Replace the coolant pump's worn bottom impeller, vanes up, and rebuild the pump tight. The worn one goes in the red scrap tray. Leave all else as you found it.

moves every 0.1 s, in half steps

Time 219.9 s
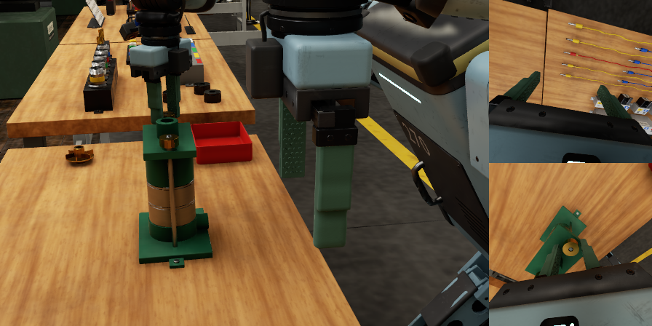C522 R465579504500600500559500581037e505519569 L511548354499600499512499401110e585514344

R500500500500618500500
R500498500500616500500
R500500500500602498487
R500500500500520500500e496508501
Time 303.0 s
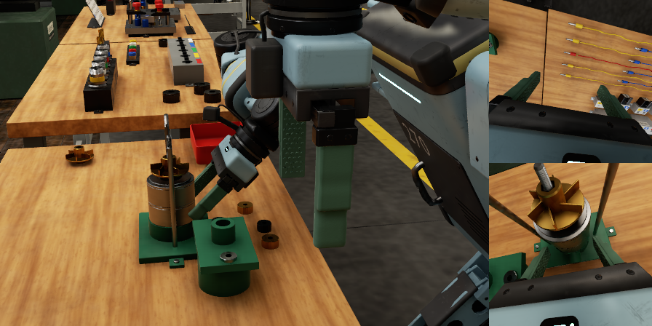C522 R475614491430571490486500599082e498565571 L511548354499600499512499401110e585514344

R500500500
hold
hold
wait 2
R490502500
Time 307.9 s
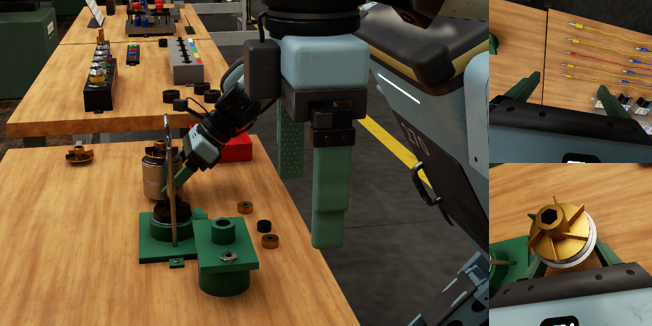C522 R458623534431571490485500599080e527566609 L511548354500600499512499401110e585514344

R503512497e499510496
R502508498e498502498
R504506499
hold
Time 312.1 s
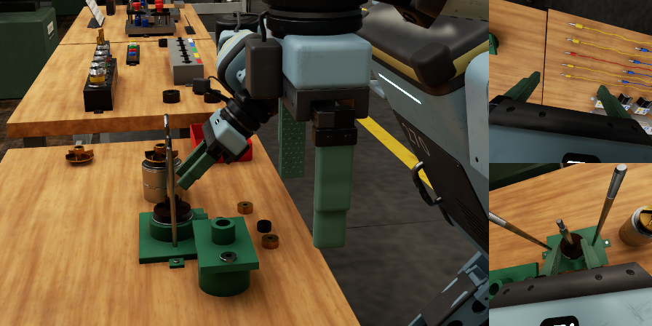C522 R471603491430571490486500599039e497557572 L511548354499600499512499401110e585514344

R498518500
hold
R500500500
hold
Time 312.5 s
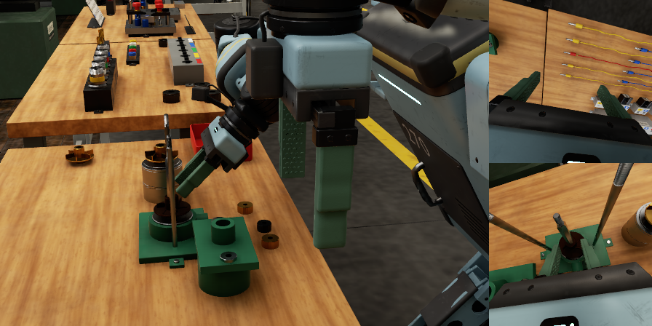C522 R471605491430571490486500599039e497558572 L511548354499600499512499401110e585514344

R500500500
hold
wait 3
R490508500
R480516498
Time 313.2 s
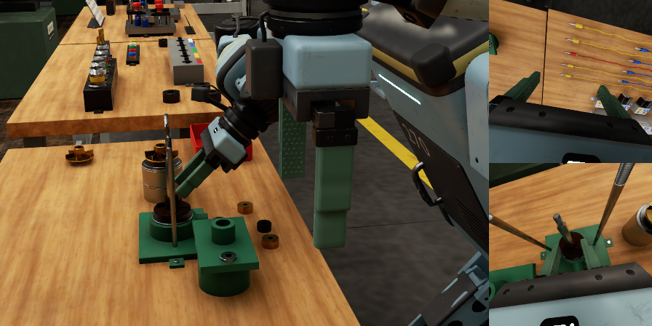C522 R470606490430571490486500599039e497559572 L511548354499600499512499401110e585514344

R476518497
R479514495
R488508497
hold
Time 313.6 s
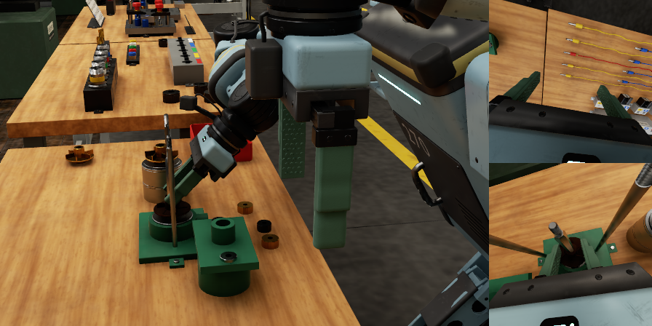C522 R466609490430571490486500599039e497560571 L511548354499600499512499401110e585514344

hold
R500500500498500500477
hold
hold
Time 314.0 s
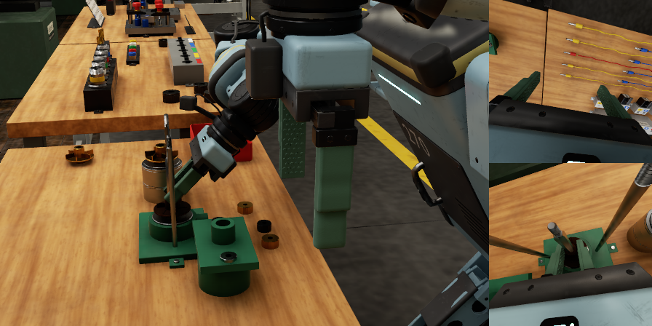C522 R466609490430571489486501599021e497561572 L511548354499600499512499401110e585514344

hold
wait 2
R500496500500500500493
R500484500
R500466500
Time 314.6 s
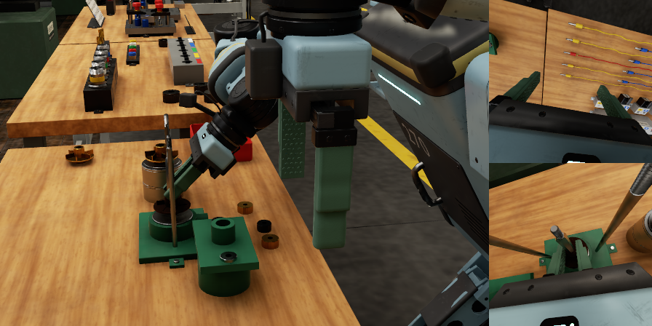C522 R466607490430571490486501599020e497560572 L511548354500600499512499401110e585514344

R500446500e500464500
R500428500
R500422500
R500422500
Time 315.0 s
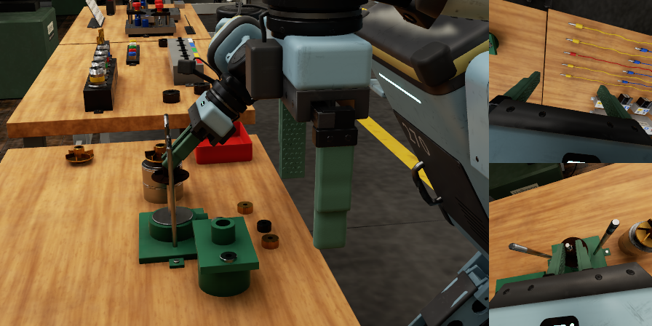C522 R466591490430571489486501599020e498552572 L511548354500600499512499401110e585514344

R500422500
R500422502e504452499
R499418506502502500500e508448502
R501416513e510456502
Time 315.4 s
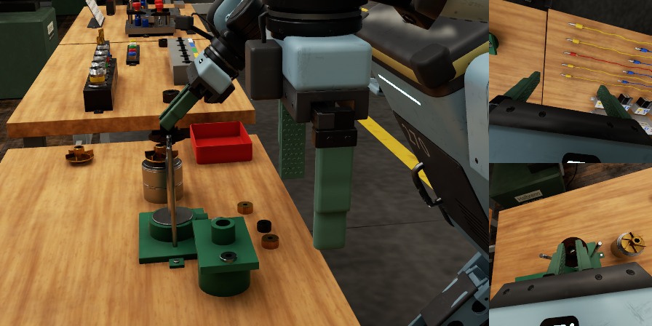C522 R466574491430571491487500599020e499542572 L511548354500600499512499401110e585514344

R503422525500502502500e516464520
R503432544500504502500e523468534
R503454568500504500500e532486558
R505474591500504500500e546500582
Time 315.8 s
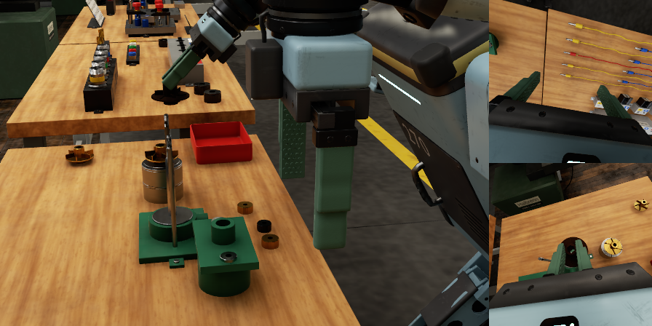C522 R467561503430571492489500599020e504536580 L511548354499600499512499401110e585514344

R508500610500506500500
R510518621500506500500
R511532625500506500500
R512542621500506500500
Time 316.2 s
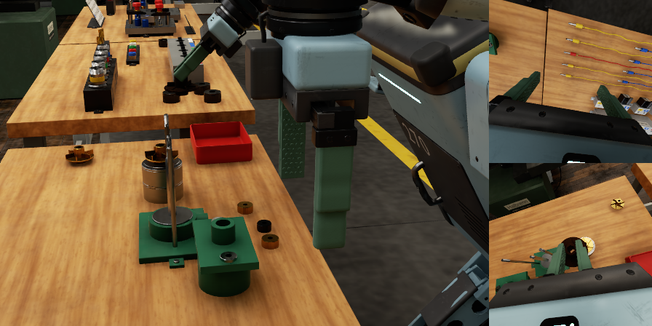C522 R469566529430571495493500600020e520543603 L511548354499600499512499401110e585514344

R513550620500506500500
R513554616500506500500
R513558616500506500500
R516562614500506500500
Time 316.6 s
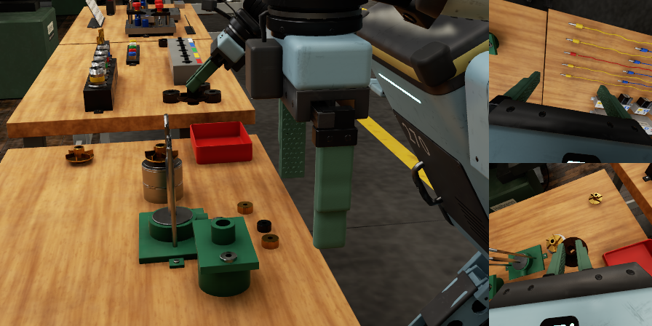C522 R472578555429571498497501600020e547552620 L511548354499600499512499401110e585514344

R516564612500506500500
R519566611500506500500e626514522
R521568607500506500500e619514510 Le500504500
R526570606500506500500e610508502
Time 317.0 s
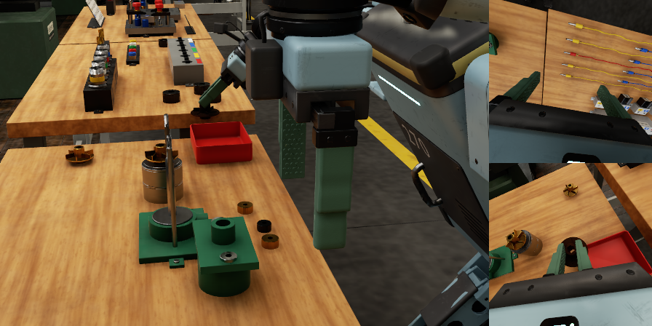C522 R477594579429571501501500600020e575556625 L511548354499600499512499401110e585515344

R528566594e592500494
R531562581500504500500e574498490
R530544552500504500500
R523524526
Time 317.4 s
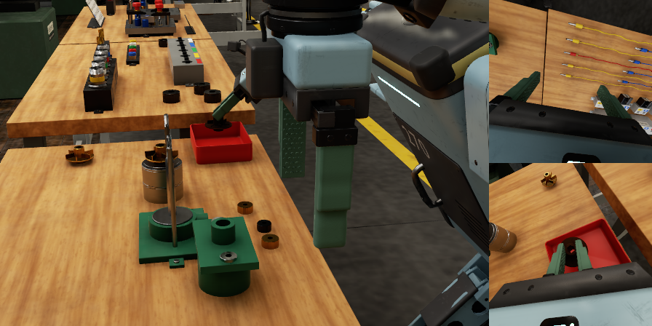C522 R484605594429571503504500600020e592555623 L511548354499600499512499401110e585515344

R514512511500502500500
hold
hold
hold
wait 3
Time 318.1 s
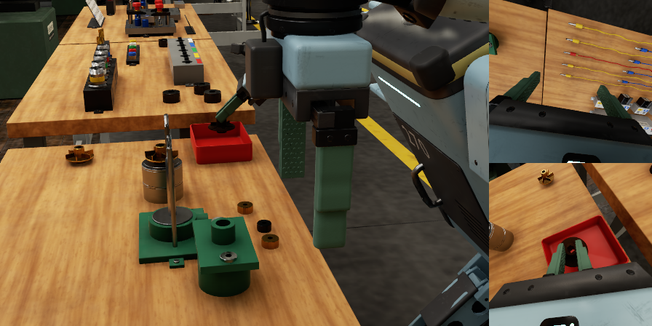C522 R485606595430571503505500600020e594555622 L511548354499600499512499401110e585515344

R500512500
R498526498
R498540498
R498546500
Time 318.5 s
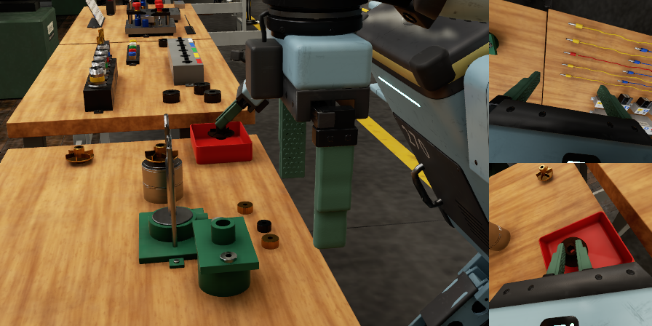C522 R485612594429571503505500600020e592555623 L511548354499600499512499401110e585515344

R500538500
R500524500
R500516500
R500512500
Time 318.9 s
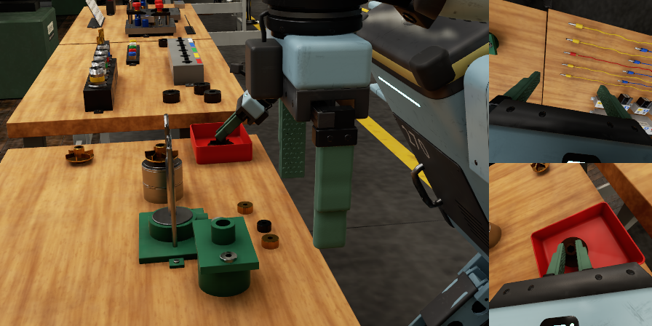C522 R485618594429571503504500600020e590556623 L511548354499600499512499401110e585515344

hold
R500502500
hold
R500502500500500500500
hold
R500500500
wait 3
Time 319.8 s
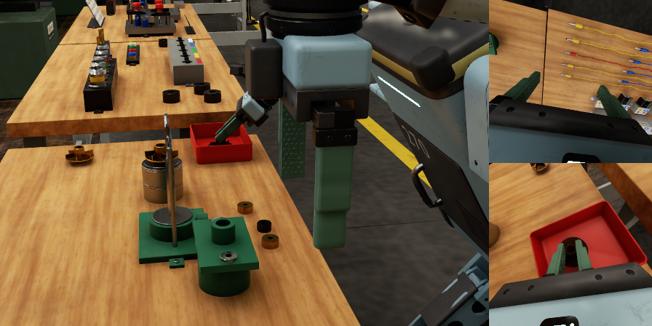C522 R485619594429571503504500600020e590556623 L511548354499600499512499401110e585515344

R500500500500500500517
hold
hold
hold
hold
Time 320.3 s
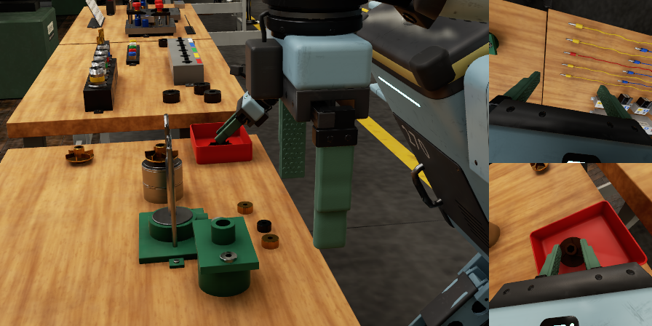C522 R485619594429571503504500600037e590556623 L511548354499600499512499401110e585515344

R498490500
R492478498500502500500
R466474495500506500500
R433476489500508500500
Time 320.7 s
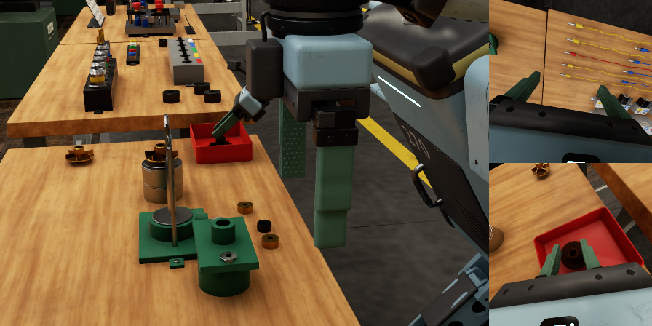C522 R481615594429571505507500600037e587556624 L511548354499600499512499401110e585515344

R401480486500512500500
R381484482500516500500
R371488480500518500500
R371490480502518500500
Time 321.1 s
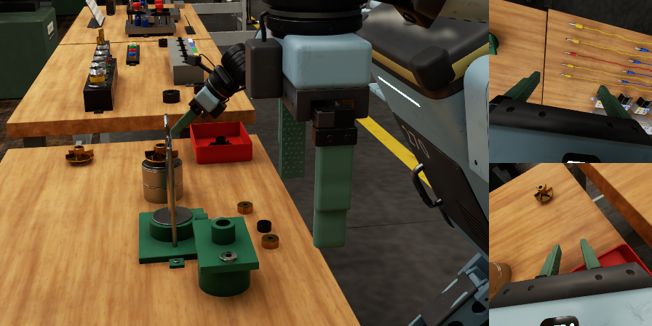C522 R457611591430571512517500598037e559558623 L511548354499600499512499401110e585515344

R373494480502516500500
R371496480500516500500e370498447
R371500480500518500500e377496436
R371498480502518500500e385498426
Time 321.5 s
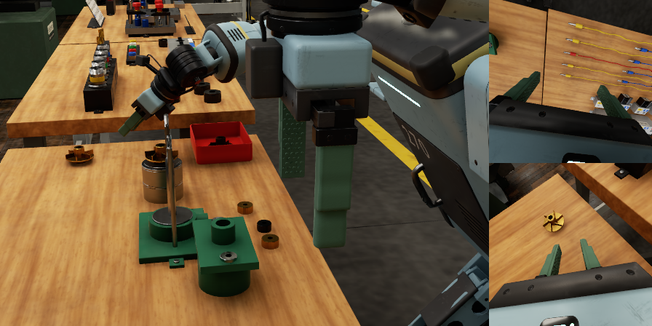C522 R428610587433571521530500595037e531558612 L511548354499600499512499401110e585515344

R379506482500516500500e397504420
R393510485500514502500e411508419
R420516491502510502500
R452516494502506500500
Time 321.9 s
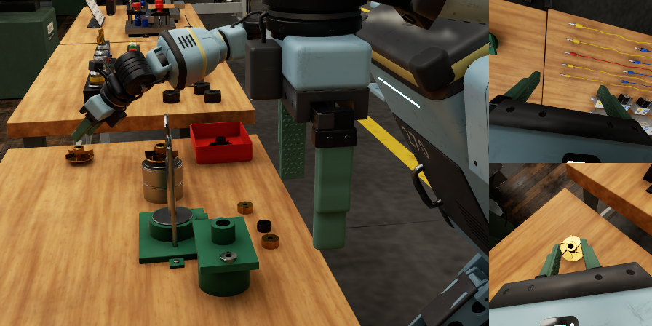C522 R405612583435571528539500592037e512559596 L511548354500600499512499401110e585515344

R480510500
R493504503
hold
hold
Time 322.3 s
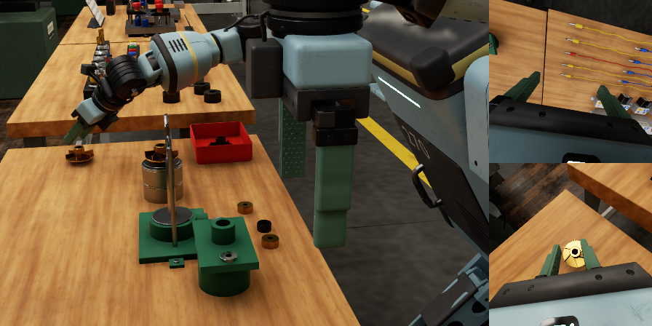C522 R403614583435571529540500591037e509560593 L511548354499600499512499401110e585515344

hold
R500500500
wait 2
R502512502
R505526507
R505530507
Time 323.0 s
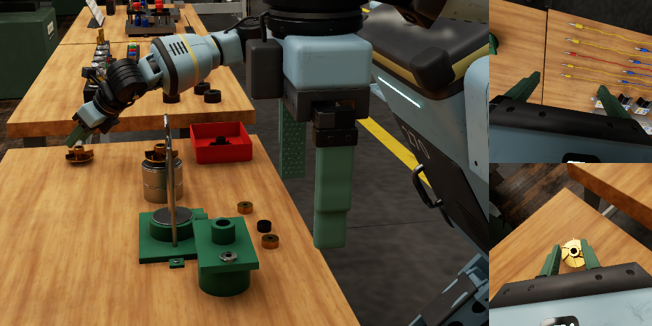C522 R403616584435571529540500591037e509561593 L511548354499600499512499401110e585515344

R502526502
R500516500
hold
hold
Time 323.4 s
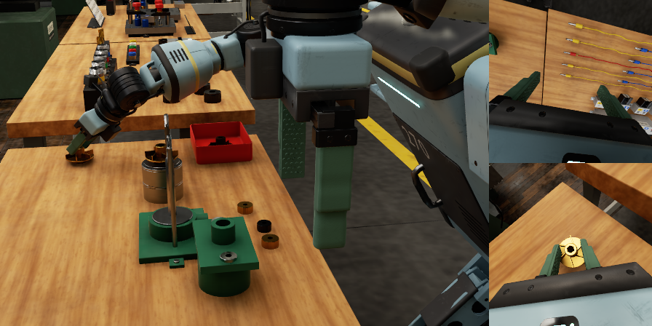C522 R403620584435571529540500591037e509563593 L511548354499600499512499401110e585515344

hold
R500500500498500500478
hold
hold
hold
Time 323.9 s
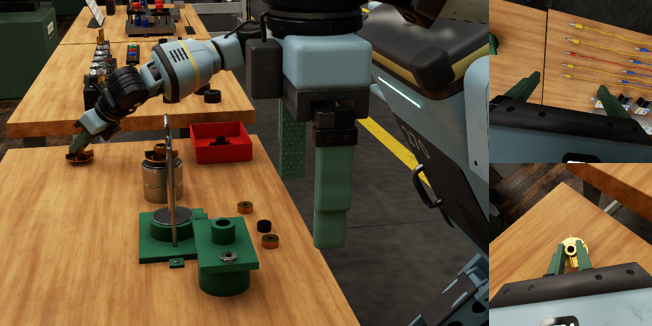C522 R403620584435571528540500591021e510563593 L511548354499600499512499401110e585515344

hold
R500500500500500500493
R500494498
R501482496
R512462482500498500500
R527446459500492500500
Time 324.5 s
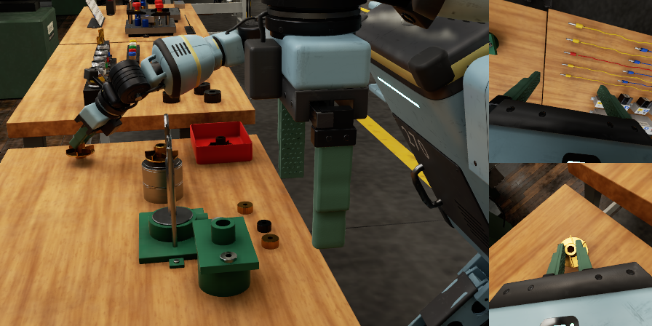C522 R405615581435571527539500592020e510561594 L511548354500600499512499401110e585515344

R542432440500488502500e517468524
R551430425500486500500e520464523
R557430416500484500500e517468518
R560432413500484500500e513472513
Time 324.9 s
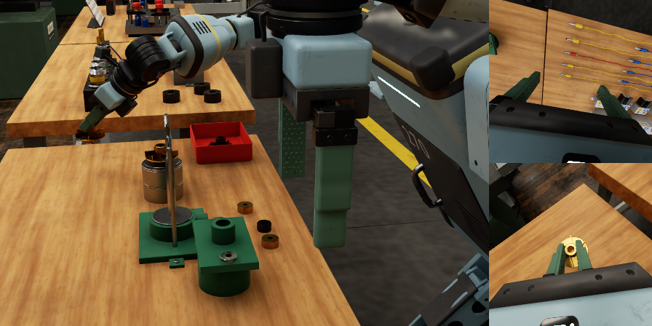C522 R416600564432571520529500596020e514555599 L511548354500600499512499401110e585515344

R561434411500486500500e507474506
R561436411500486500500e502474500
R561438409500484500500e495474493
R561440407500484500500e489476485
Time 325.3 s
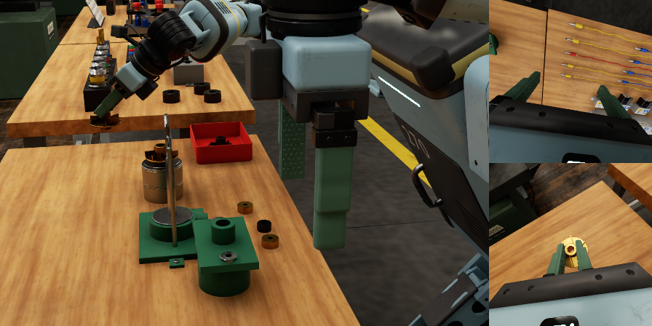C522 R429586544430570512518501598020e515549599 L511548354500600499512499401110e585515344

R564440405500484500500e486470479
R563446407500484498500e483466474
R564448405500484498500
R566448404500484500500
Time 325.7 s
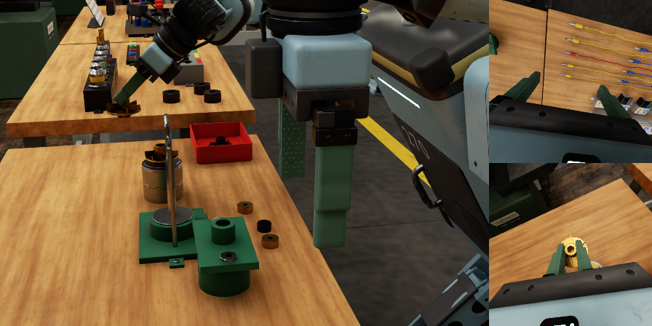C522 R443574523430571504506500600020e511542593 L511548354499600499512499401110e585515344

R566456404500484500500
R567460400500486500500e471466446
R566472404500486500500e472466441
R563484409500486500500e474472441
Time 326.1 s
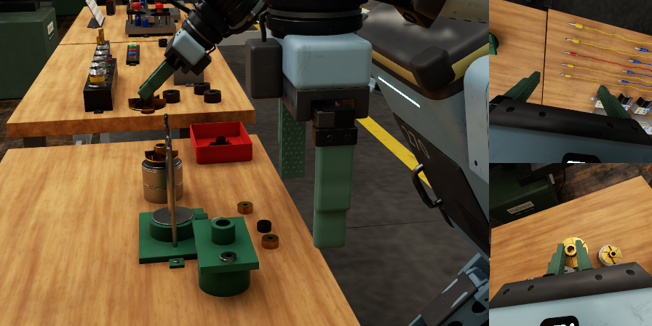C522 R458567502429571496495500600020e505535582 L511548354500600499512499401110e585515344

R554504424500488500500e475488445
R539526443500490500500e480502461
R525538462500492500500e485512476
R513534480500494500500e490514488
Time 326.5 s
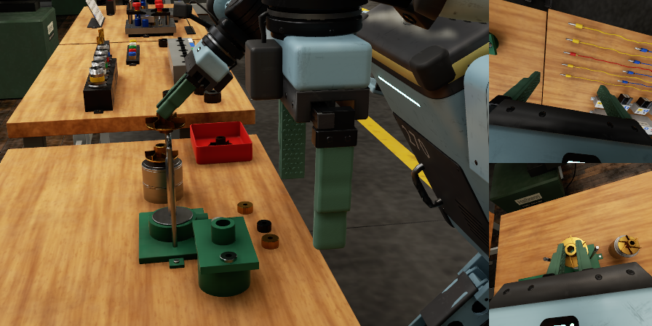C522 R465572490430571491487500599020e500535572 L511548354500600499512499401110e585515344

R508522492e495512497
R502510498498498500500e500506500
R500502500
hold
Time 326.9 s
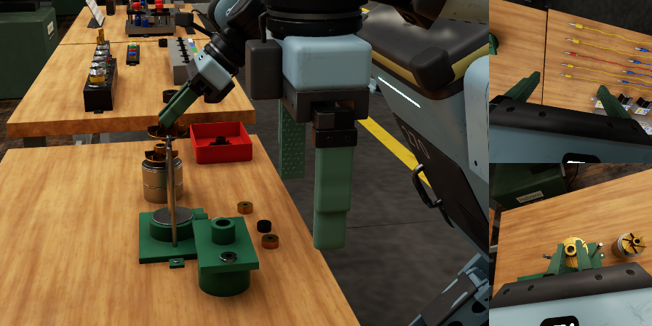C522 R465574490430571490486501599020e500536572 L511548354500600499512499401110e585515344

hold
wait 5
R500508500502500500500
R500516498
R500526498
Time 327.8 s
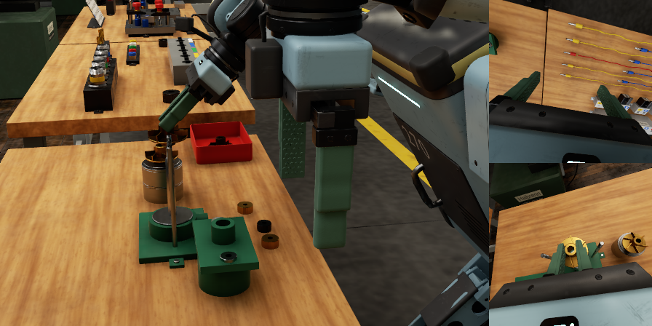C522 R465577490430571490486500599020e500537572 L511548354499600499512499401110e585515344

R498530500
R500528500
R500522500
R500518500
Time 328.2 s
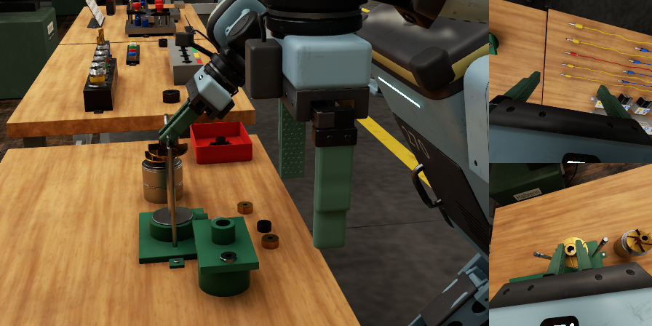C522 R465583490430571490486500599020e499541572 L511548354499600499512499401110e585515344

R502514500
R500508500
hold
hold
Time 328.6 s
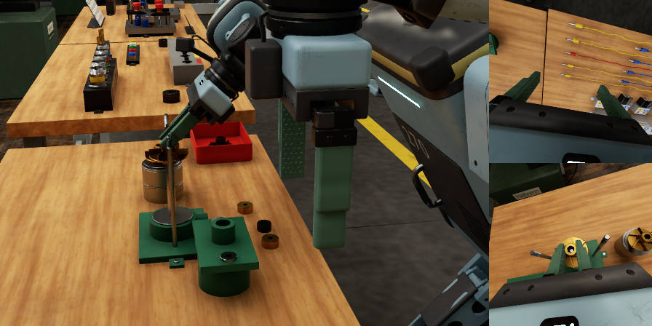C522 R465584490430571490486500599020e498542572 L511548354499600499512499401110e585515344

R500512500
R500530500e497512495
R500552500e495520497
R500566500
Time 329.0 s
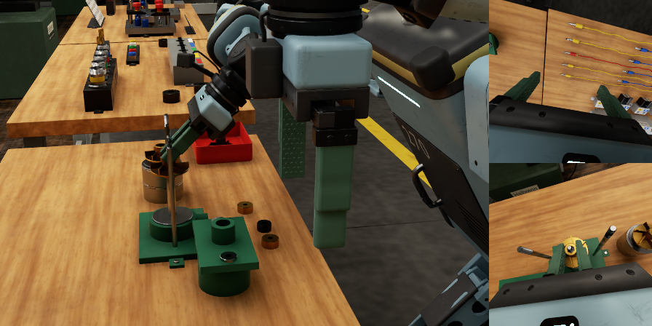C522 R465593490430571490486500599020e498545571 L511549354500600499512499401110e585515344

R500572500
R500568500
R500556500
R500538500e498516498
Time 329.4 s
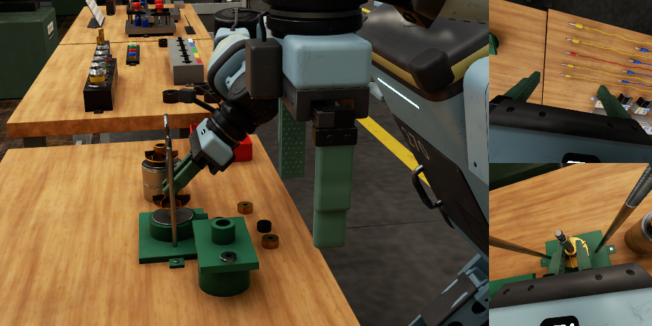C522 R465606490430571490486500599020e497554570 L511548354499600499512499401110e585515344

R500526500
R500518500
R500510500
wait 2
R500500500500500500500
hold
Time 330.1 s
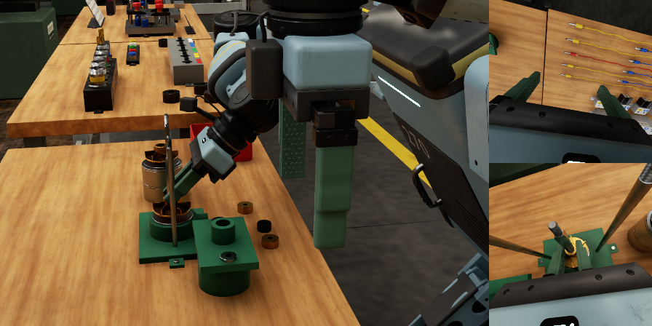C522 R465609490429570490486500599020e496555570 L511548354500600499512499401110e585515344

hold
hold
R500500500500500500517
hold
hold
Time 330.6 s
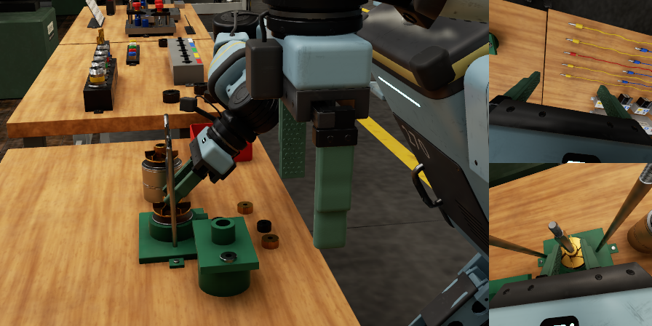C522 R465609490429570490486500599037e496555570 L511548354499600499512499401110e585515344

hold
R504498501
R516490503500500498500
R529476506
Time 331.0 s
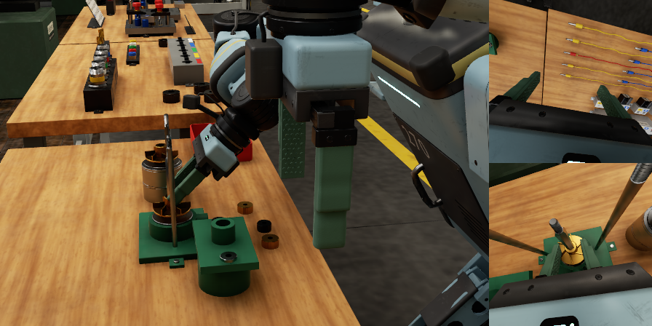C522 R468608490430571490486500599037e497555570 L511548354499600499512499401110e585515344

R544456514
R546442531500502500503
R534434559e528458557
R512438587500500500528e551460593
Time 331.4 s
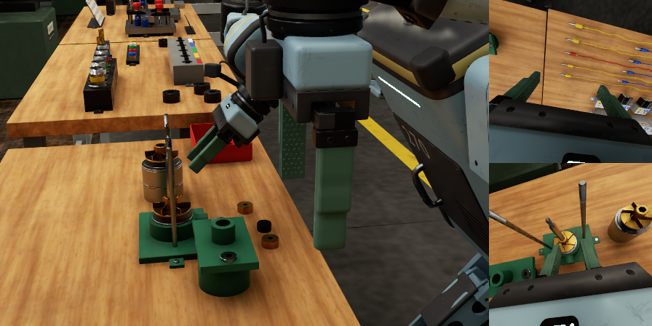C522 R476595499430571490487500599037e500549577 L511548354499600499512499401110e585515344

R489452608e578476620
R471478614500500500540
R462508608500500500540
R462538596500500500536
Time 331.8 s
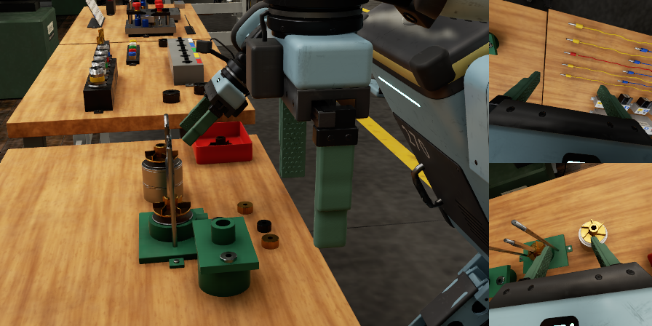C522 R470592524430571490486500599082e519549603 L511548354499600499512499401110e585515344

R467568577
R473588556e542538532
R483598533e519534514
R490592518e505528505
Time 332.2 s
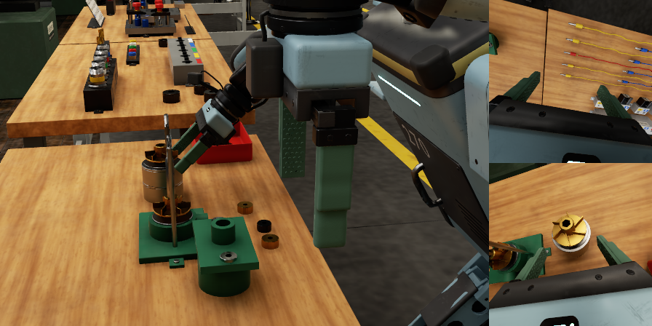C522 R465612535430571490486500599096e529557611 L511548354500600499512499401110e585515344

R496568509
R500536502
R500514500
hold
